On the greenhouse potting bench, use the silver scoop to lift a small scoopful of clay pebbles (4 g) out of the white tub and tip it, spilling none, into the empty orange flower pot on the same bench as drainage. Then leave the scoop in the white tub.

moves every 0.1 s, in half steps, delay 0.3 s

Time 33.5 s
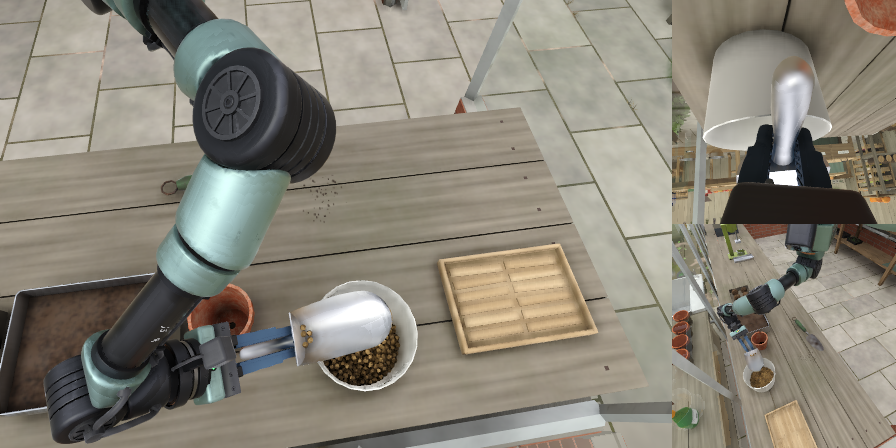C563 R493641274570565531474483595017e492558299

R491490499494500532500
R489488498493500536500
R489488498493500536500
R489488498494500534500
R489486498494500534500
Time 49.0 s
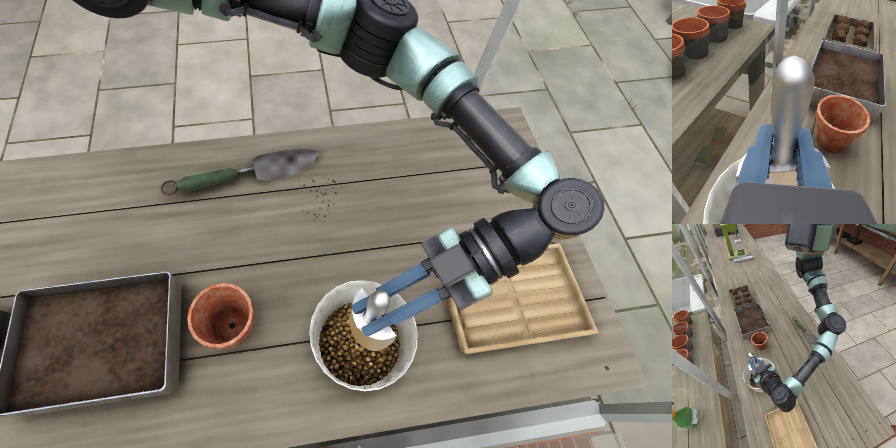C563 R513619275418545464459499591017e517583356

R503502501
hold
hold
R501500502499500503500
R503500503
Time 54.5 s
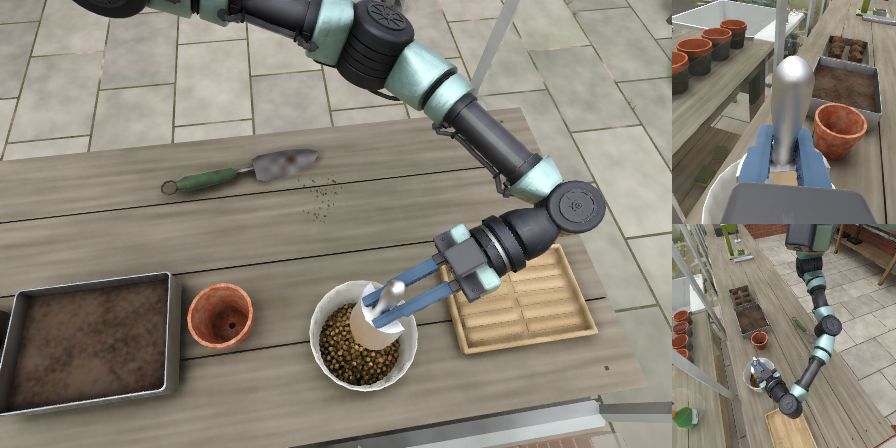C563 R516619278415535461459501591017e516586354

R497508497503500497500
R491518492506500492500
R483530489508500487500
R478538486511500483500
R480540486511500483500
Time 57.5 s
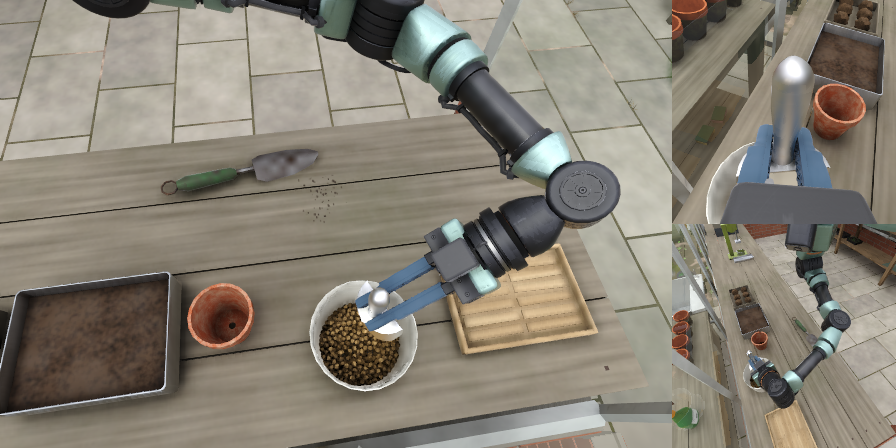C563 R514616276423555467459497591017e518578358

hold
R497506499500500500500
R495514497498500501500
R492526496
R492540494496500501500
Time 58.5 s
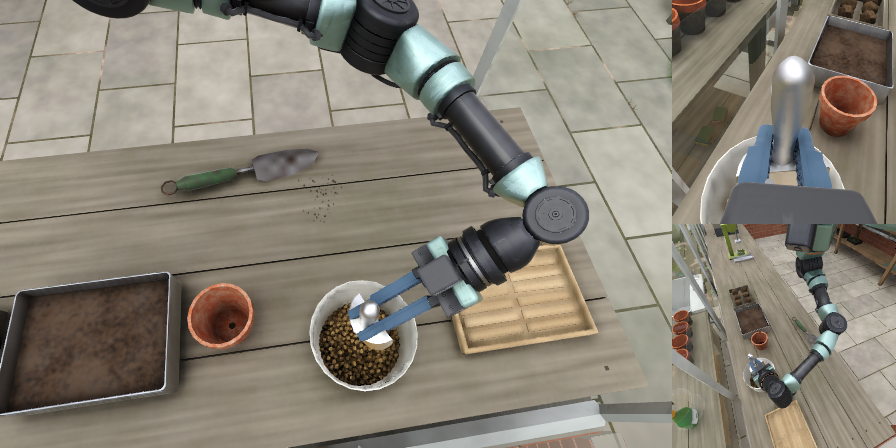C563 R512626275423553466459498591017e517583357

R501530502
R504524505
R511512509
R517504511
R519500513
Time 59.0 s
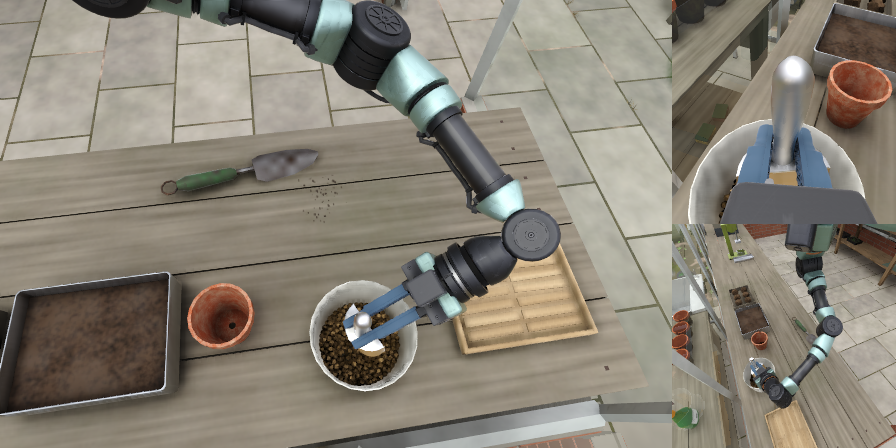C563 R511636274423553465458499591017e516588356

R517494511
R511486509501500497500
R506478504503500497500
R503470501503500497500
R499464498501500497500
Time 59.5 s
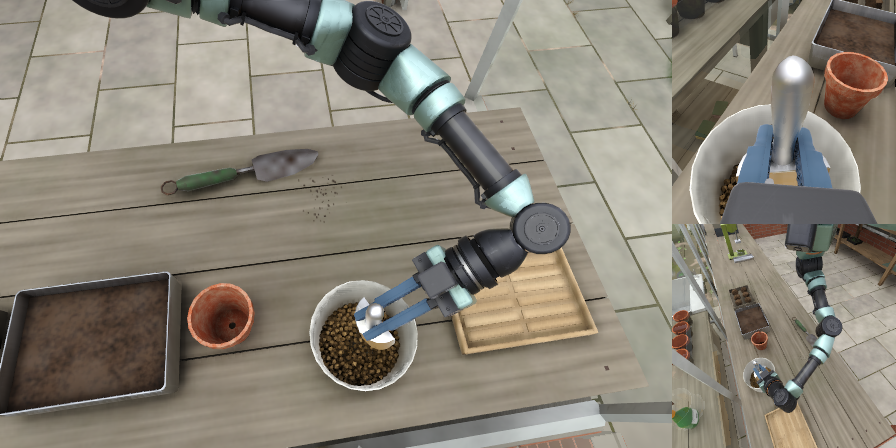C563 R515636277423553465458499591017e516588355

R497456497
R494450496
R494446496
R492450496
R495462497
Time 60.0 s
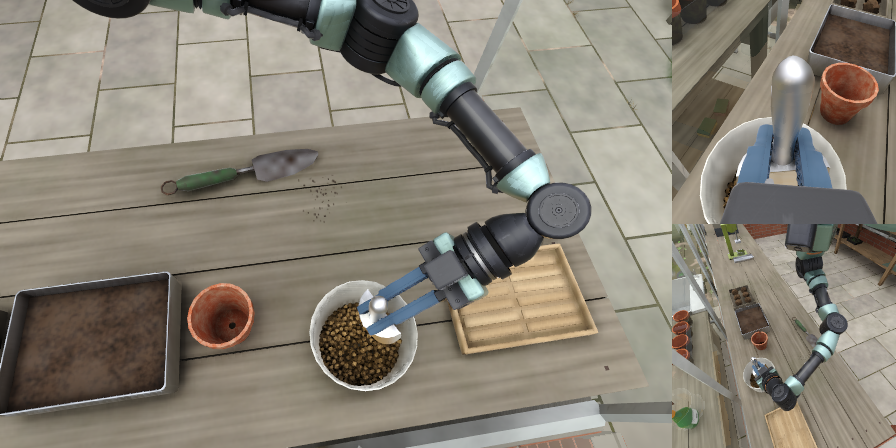C563 R515626277424555466458498591017e517583358

R497478499500500500500
hold
hold
R500500500
hold
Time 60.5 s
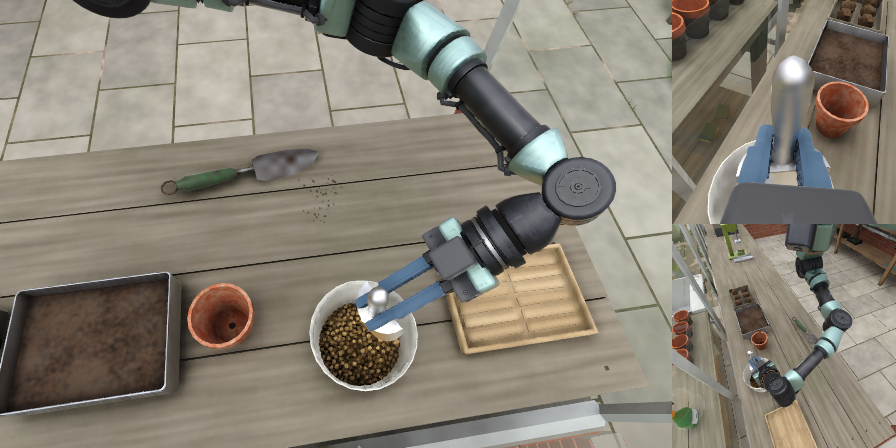C563 R514616277424556466458498591017e518578359

hold
hold
hold
hold
hold
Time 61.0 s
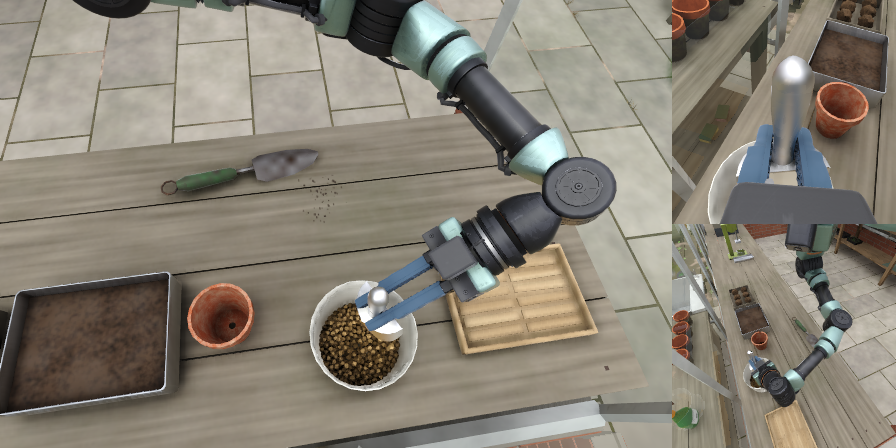C563 R514616277424555466458498591017e518578359

hold
hold
hold
hold
hold
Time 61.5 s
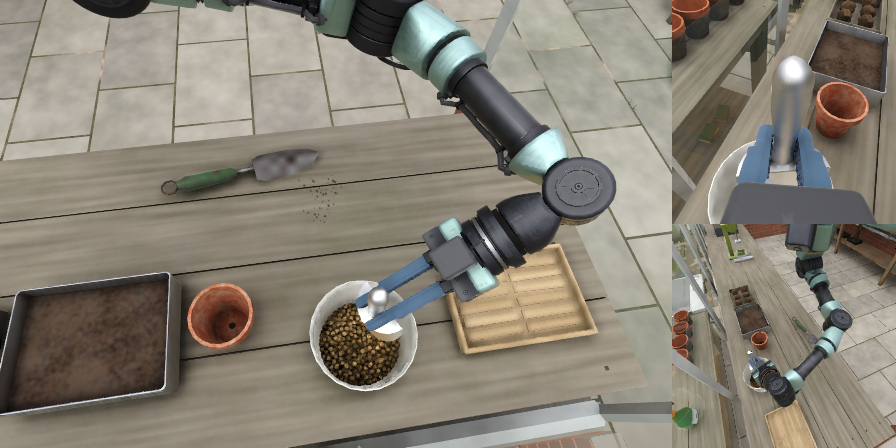C563 R514616277424555466458498591017e518578359

R495502497504502494500
R488506496506504487500
R480508492510508480500
R478510491514510474500
R475512489518510471500
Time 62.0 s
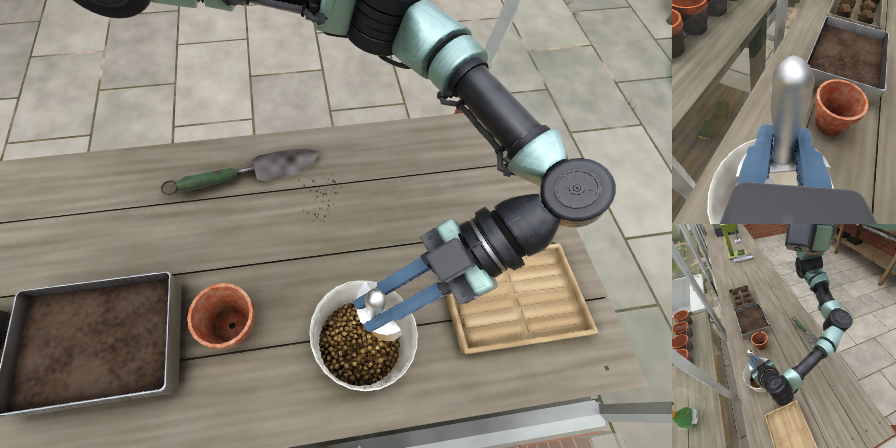C563 R513617276425558468459498591017e519577359

R473512490518508471500e504472480
R473512488518508471500e502474474
R475512489516510471500e502464468
R475512489516510471500
R478510491516510471500
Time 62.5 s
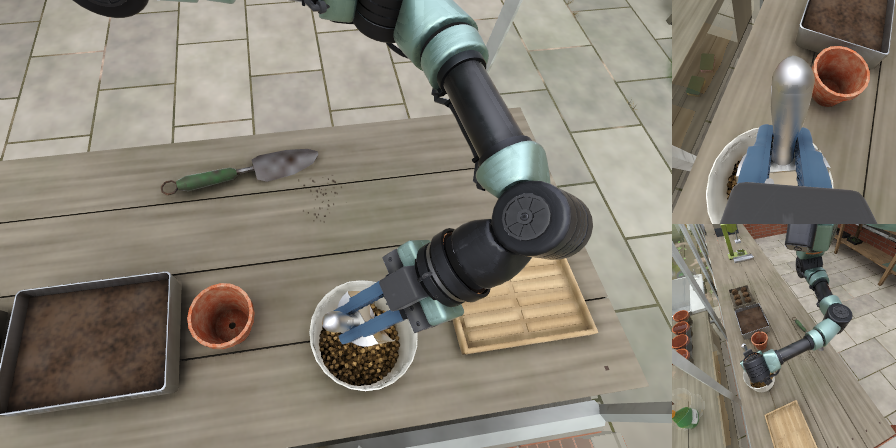C563 R506620273441579484466493594017e520570356

R478514493516508471500
R480520496515506470500
R480522498512506468500
R482522498512508468500
R483522499514508468500
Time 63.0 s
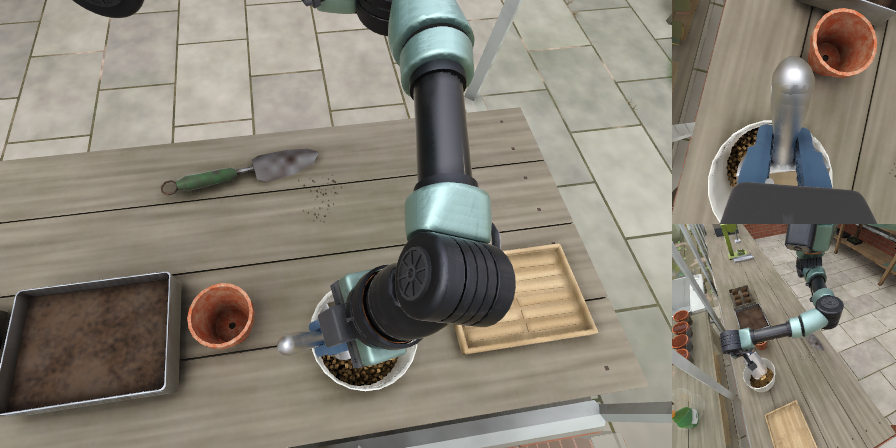C563 R500624271465594502471488595017e519560346

R483522499514506468500
R483520499512506468500
R483520499512506468500
R483520499512506468500
R487518498512506468500
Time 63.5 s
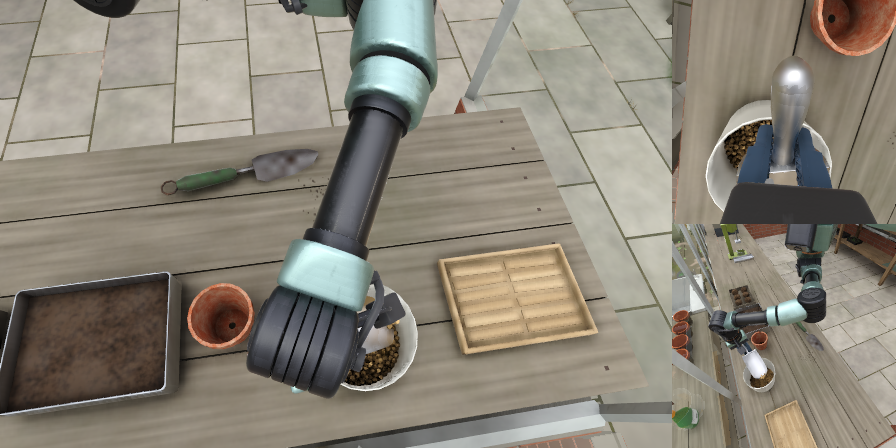C563 R495630270496599516473484595017e516552333

R492516503510508467500
R497514505510508467500
R500514506508508468500
R503512508507506466500
R503512509507506466500
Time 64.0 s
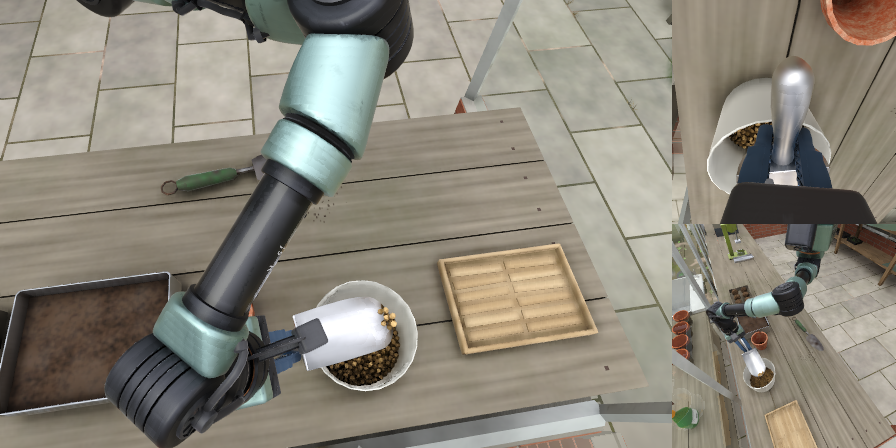C563 R492636271528592526474482595017e508549318

R503512508510508467500
R503512508510508467500
R502510506508506468500
R499508504506506475500
R501504502505504484500
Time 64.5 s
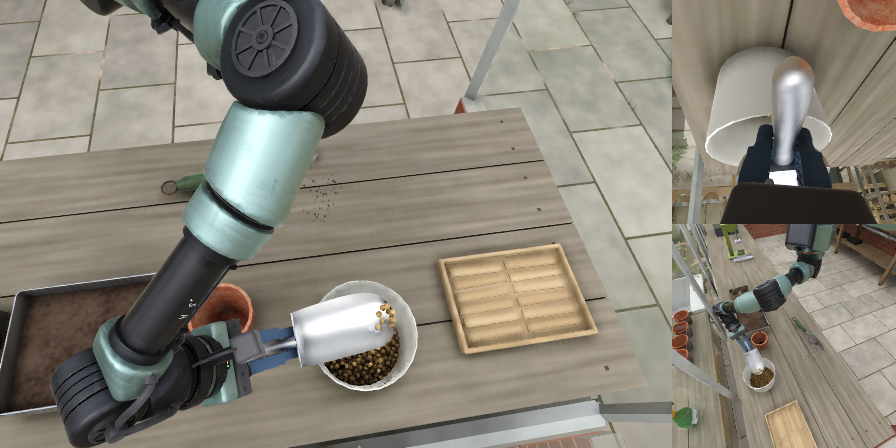C563 R492639273558576530475482595017e498551305

R501502502501502491500
hold
hold
hold
hold
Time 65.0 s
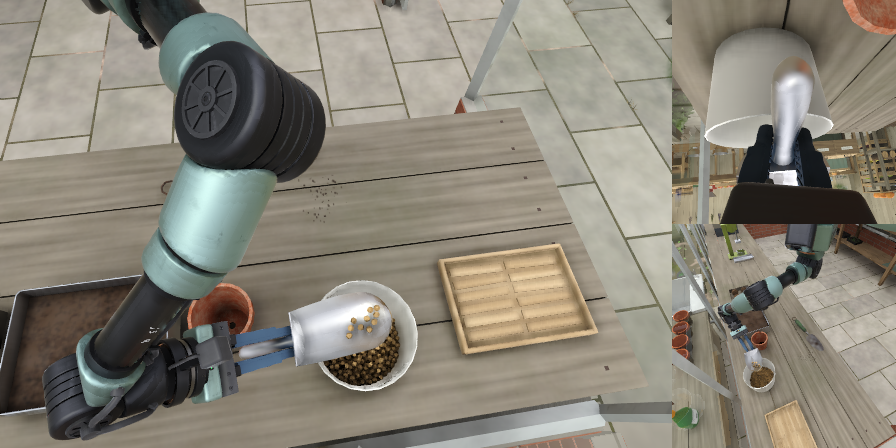C563 R492641274571563530475483595017e490556297

hold
hold
hold
hold
hold
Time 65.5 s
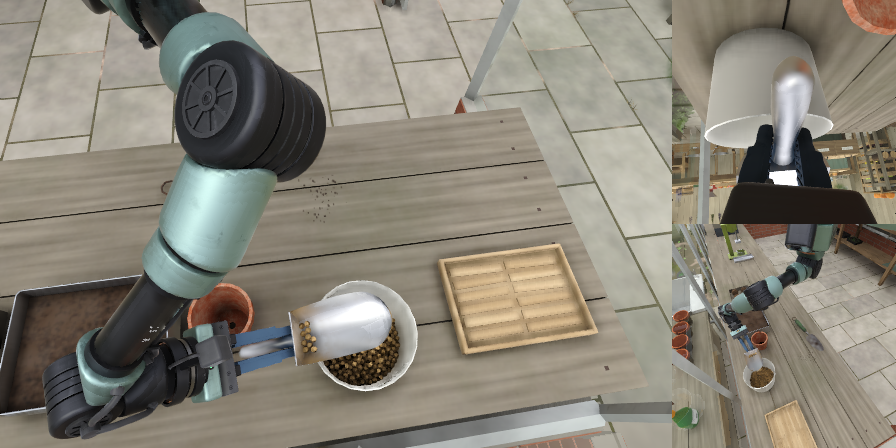C563 R492641274571563530475483595017e490556297

hold
R489498504501502502500
R472496505500506506500
R450490508499510511500
R430488511499512515500
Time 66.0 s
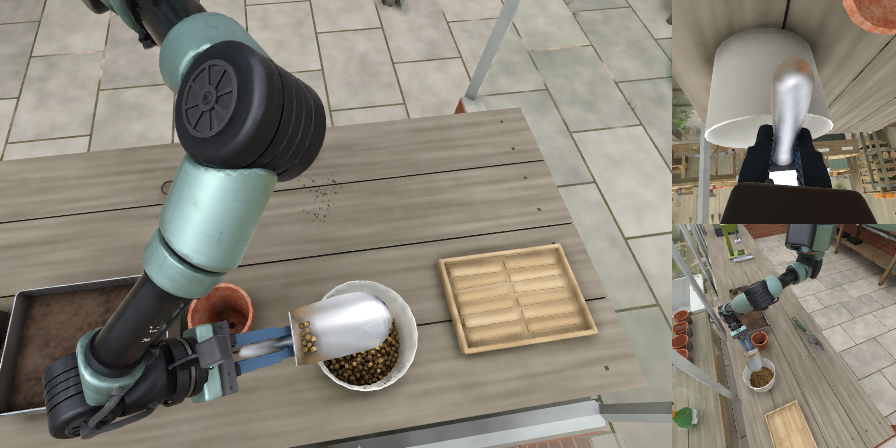C563 R492641274571564530476483595017e490556297

R416488514499514517500
R413488517499516517500
R410492522500518519500
R412496528501518523500
R412500532501518523500
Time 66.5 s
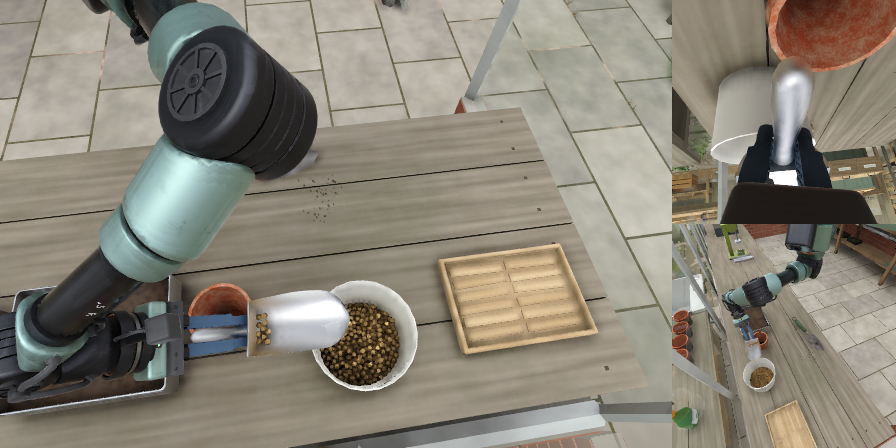C563 R475638277565573521489481598017e488553297

R415502535501520523500
R417504536503522522500e486516490
R422504537505520521500
R428504537505518521500
R436504536505518520500
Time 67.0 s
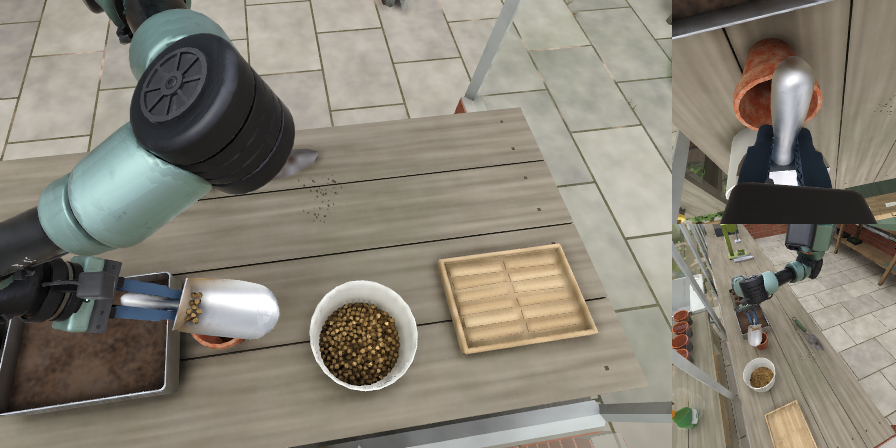C563 R450638285552585510512481597017e485553294

R445506536505518520500
R452504533506516517500
R464502525504510511500
R478502516503506508500
R490502508
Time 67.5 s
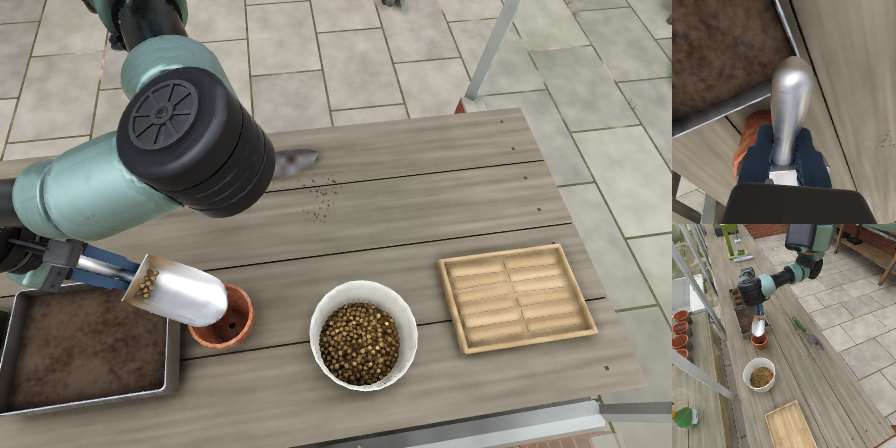C563 R432639296536593506533481592017e481557292

hold
hold
hold
hold
hold
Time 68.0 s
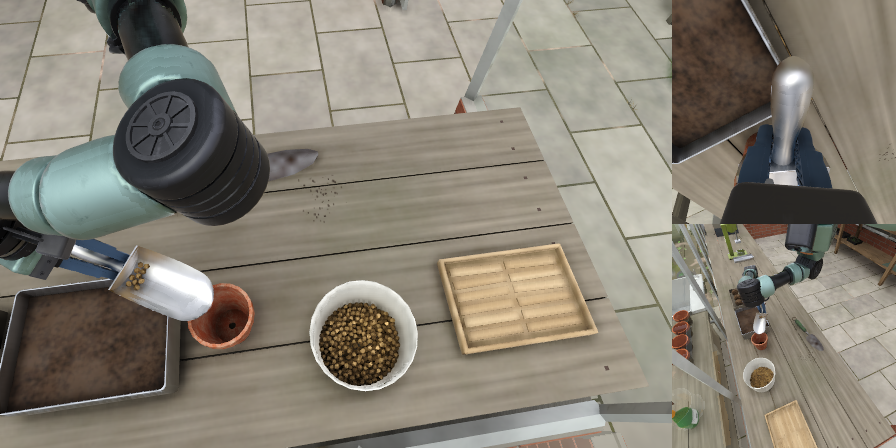C563 R428640299531595507538481590017e480559291

hold
hold
hold
hold
hold
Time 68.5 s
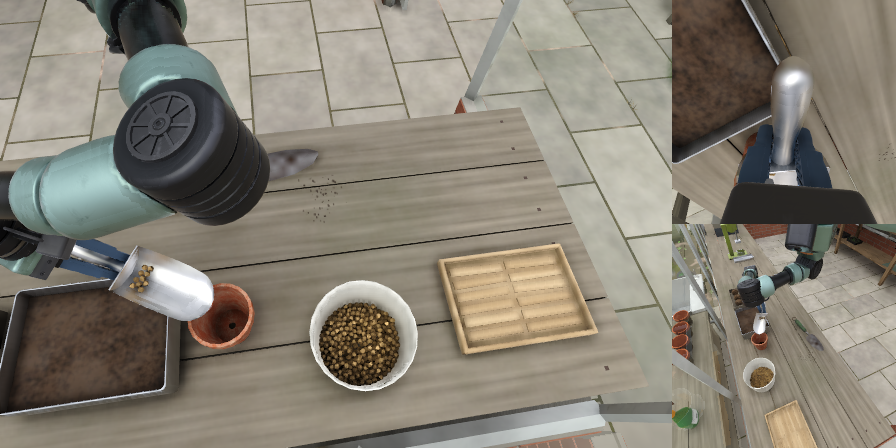C563 R428640299531595507538481591017e480559291

hold
hold
hold
hold
hold
